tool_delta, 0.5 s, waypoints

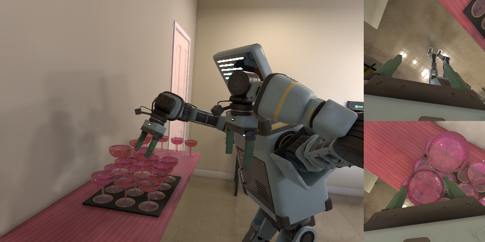R -139 260 909, -38 90 -23, -53 -1 85, 88. L 173 193 683, 0 100 0, -22 0 98, 110. Base. Camera 465, 1 14 99, 100 -6 0

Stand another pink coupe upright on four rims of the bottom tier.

R500500499500500500513 L500500500 B500500500
